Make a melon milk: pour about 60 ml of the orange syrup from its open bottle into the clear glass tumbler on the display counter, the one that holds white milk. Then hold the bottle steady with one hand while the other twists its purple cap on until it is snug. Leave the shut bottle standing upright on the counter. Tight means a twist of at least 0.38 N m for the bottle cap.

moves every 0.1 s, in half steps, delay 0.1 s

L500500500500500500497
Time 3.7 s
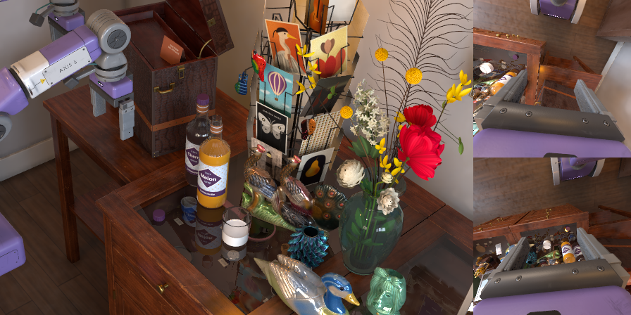C539 R451739569500600501434500575094e394711532 L413748649500600500434500575094e344716636

L510516494500504500500
L526542487501510498492
L541568480502516497500
L551582474502520497488
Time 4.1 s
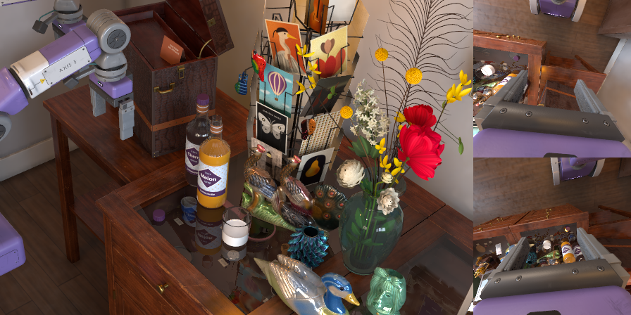C539 R451739569500600501434500575094e394711532 L417754647501600500438500578087e345716636

L556590470500522496500
L559594469501522494495
L559596469501522494500
L559594469503522495495
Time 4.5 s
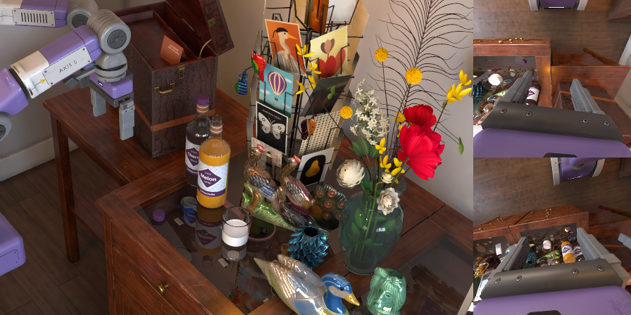C539 R451739569500600500434500575094e394711532 L429774641504600501451501587077e350719636

L561594470503522495500
L559596469501522494496
L559596469501522494500
L559594469501522494495
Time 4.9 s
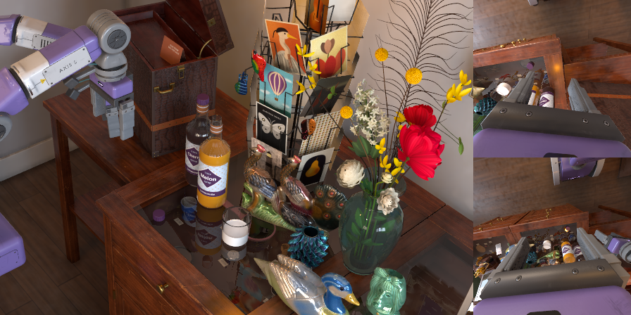C539 R451739569500600500434500575094e394711532 L441794634508600502466501594068e361726635

L561594470503524495500
L561596470503524495497
L560594467500522496500
L559594469500518496500
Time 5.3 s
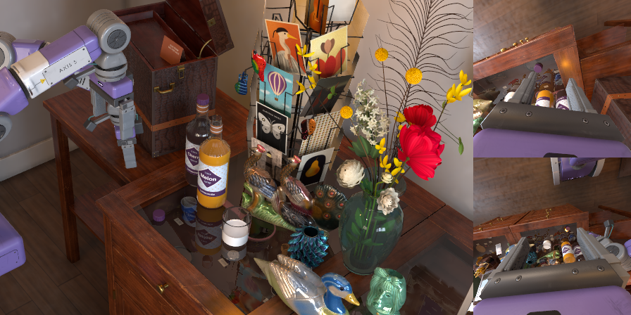C539 R451739569500600500434500575094e394711532 L454815628511599501483501598060e373737633

L558590471500514496500
L552582472502512497500
L546568475502510497500
L539558480
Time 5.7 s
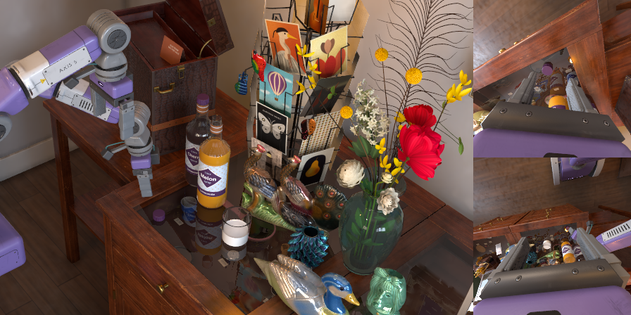C539 R451739569500600500434500575094e394711532 L466834621513599501493500600060e385754628

L525538489501504498500
L512516495
hold
hold
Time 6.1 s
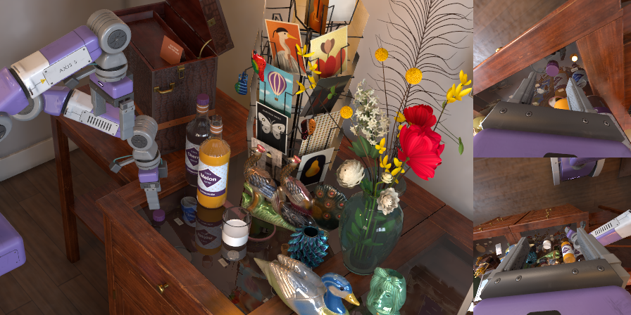C539 R451739569500600500434500575094e394711532 L470840619514599501496500600060e389765624

hold
hold
L502524501500500500496
L505550503500500500495
L507558504
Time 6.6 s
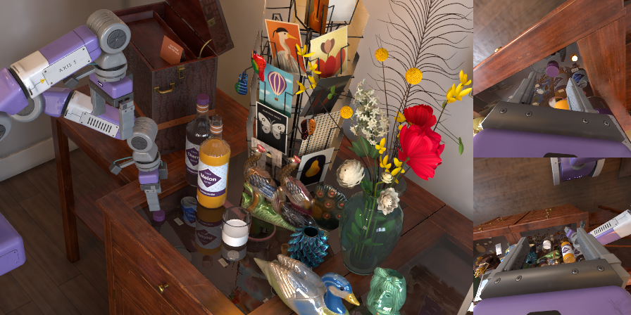C539 R451739569500600501434500575094e394711532 L470843619514599501496500600060e390765624

L508550502
L504538500
L503530499
L504522500
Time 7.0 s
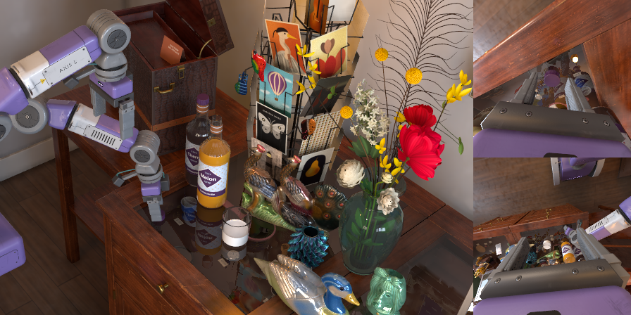C539 R451739569500600500434500575094e394711532 L471853619514599501496500600055e391774623

L504518500
hold
L500502500
L500500500498500499492
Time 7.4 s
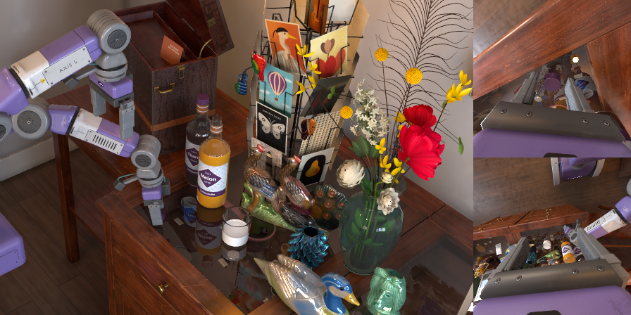C539 R451739569500600500434500575094e394711532 L472856620514599501496500600055e392778622

hold
hold
hold
L500500500502500501492
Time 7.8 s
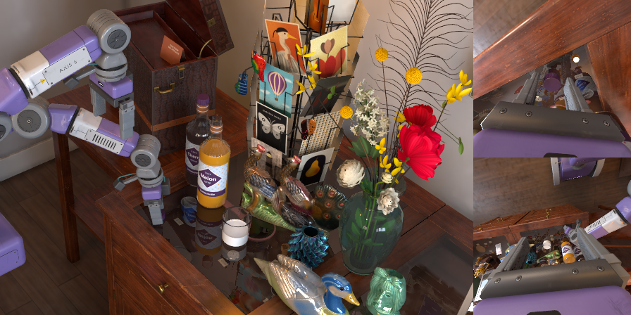C539 R451739569500600500434500575094e394711532 L472856620514599500496500600047e392777623

L500500500502500501492
L500500500500500500492
L500500500500500500492
L500500500500500500492
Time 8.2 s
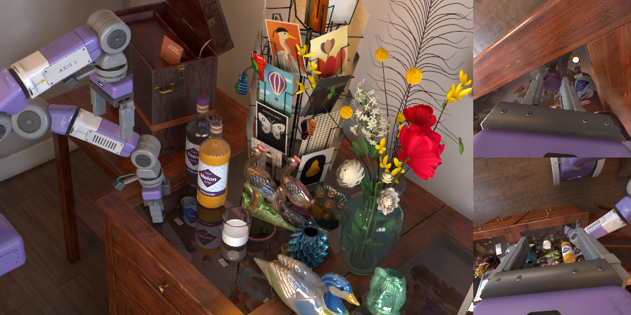C539 R451739569500600500434500575094e394711532 L472856620514599501496500600033e392778622

hold
hold
L500500500500500500492
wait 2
R500496500 L500496500
R500486500e500486500 L500486500e500484504
R500472500e500470500 L500472500e500470504
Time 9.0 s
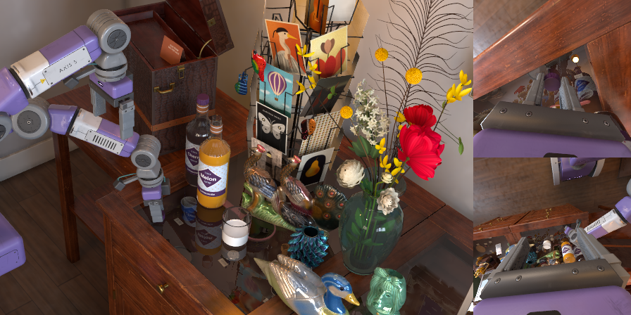C539 R451739569500600501434500575094e394711532 L472856620514599501496500600032e392777622

R500458500e500458500 L502458501e499458502
R500450500e502456501 L500450500e500450500
R500448500e503456504 L500446500e500448500
R500450500e503458502 L500450500e499450502
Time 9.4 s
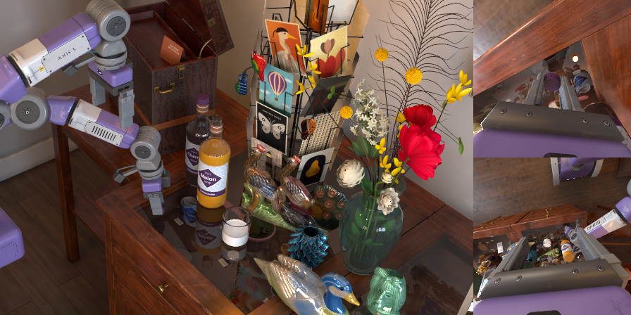C539 R451731569500600501434500575094e394703533 L472848620514599501496500600032e392769623

R500456500e502458501 L500456500e500456500
R500460500e500458500 L500460500e500458500
R500458500e500458500 L500460500e500458500
R500458500e500458500 L500458500e500456500
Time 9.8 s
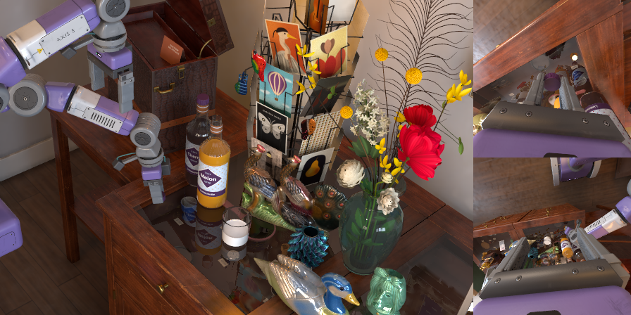C539 R451721569500600500434500575094e394694533 L472837620514599501496500600032e392759623

R500460500e498458499 L500460500e500458500
R500460500e498458499 L501460498e500458500
R500462500e498458499 L500464500e500460500
R500472500e496460495 L500472500e502466501
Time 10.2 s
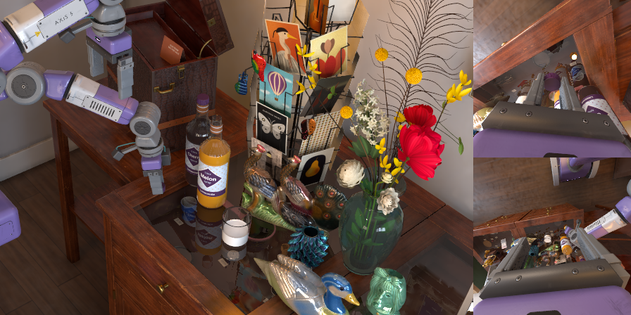C539 R451712569500600500434500575094e394685533 L472829619514599501496500600032e392750623

Re496476495 L500488500
hold
hold
hold
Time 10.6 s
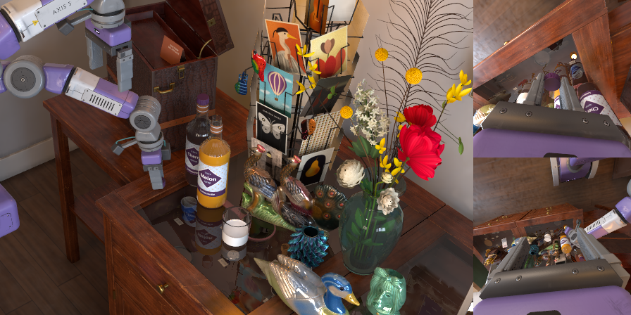C539 R451709569500600501434500575094e393679532 L472825620514599501496500600032e392747623

hold
R517528503498500487500 L499498506501496494500
R536562504497500473500 L499498513503494490500
R550586505496498463500 L498498520504494489500
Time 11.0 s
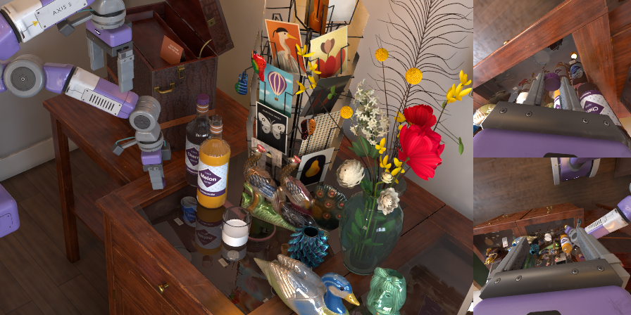C539 R453711570504600500434502575094e393679531 L472825620515599501495500600032e392745623

R557598509496494459500 L498498520504494489500
R561604514500490459500 L499498522505492487500
R561606518504486461500 L498498524506492485500
R559608522506482464500 L497498526504492484500
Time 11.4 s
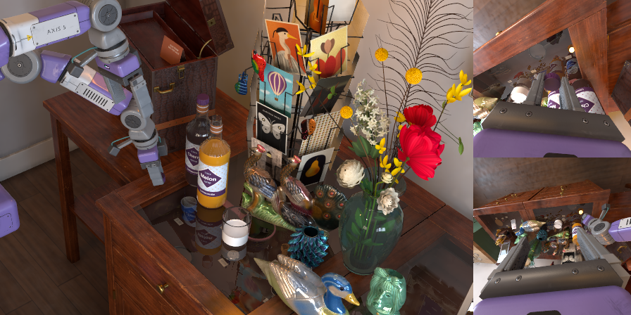C539 R464731572531595498435523573094e387679527 L472825624524597506490497599032e390737626

R554608526510480469500 L497498526504490484500
R551608531515478474500 L497498526505490482500
R551608536519478479500 L498498524506492485500
R549608539524478486500 L498498524505492487500
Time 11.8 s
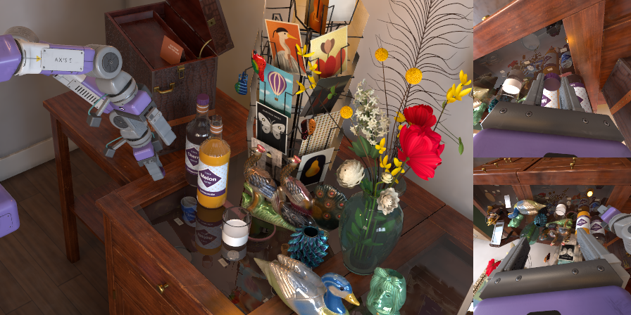C539 R476754577551585510432533565094e390679528 L471825630535593511482495598032e388729626

R544604541528478491500 L500498521505492487500
R533584535526482494500 L498500515503496490500
R524560527523486497500 L500500509503498495500
R519546522520490497500 L498498508502496497500
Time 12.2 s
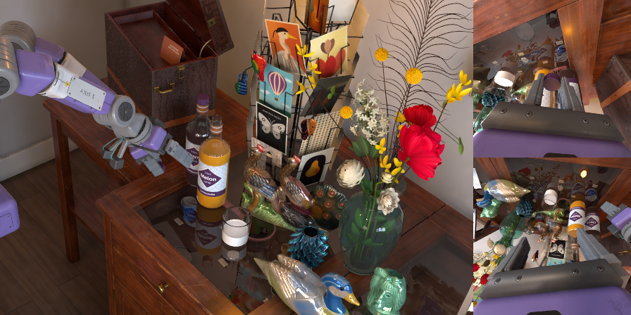C539 R485775585554577533425527560094e404683535 L471824634543589516477494597032e387726624

R520546518519490499500 L499498506503496495500
R524556527525488500500e571554469 L500498509501498494500
R530574537537484500500 L499500511501496494500
R533582544544482499500 L499500511503496495500
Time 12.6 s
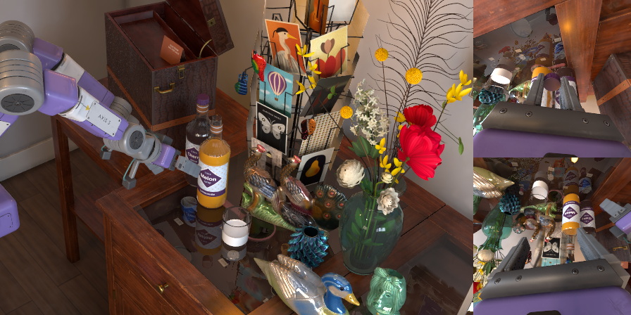C539 R489785590551571549420519557094e416691532 L470824636546587518475493597032e387725622

R532582545546480500500 L500500504
R527576545547480499500
R526572544546482496500
R524568543544482495500
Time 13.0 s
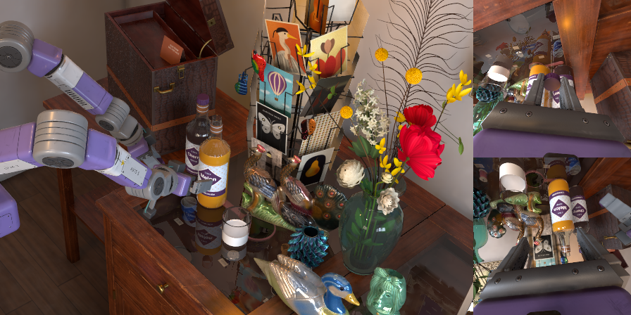C539 R496802600543550575413501549094e436717522 L470824637547586520473492596032e387724620

R522566542543480492500
R519562540539478488500
R516554537535480483500
R512546532529484482500
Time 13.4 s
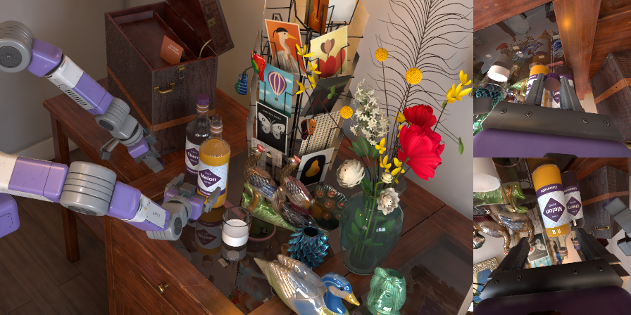C539 R501816609532521592406494534094e446747522 L470824637547586520473492596032e387724620

R509536525523486483500
R506524515516490488500
R503510506
R502502501
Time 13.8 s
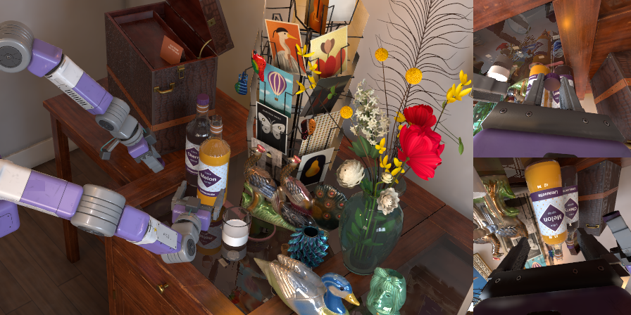C539 R503823614522501597403500522094e448767530 L470824637547586520473492596032e387724620

hold
hold
R507500529
R514500556
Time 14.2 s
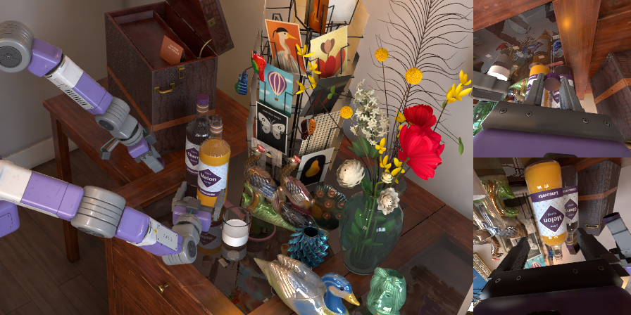C539 R503824615523500597403500523094e448768531 L470824637547586520473492596032e387724620

R516500573
R517502572
R515500563
R512500553
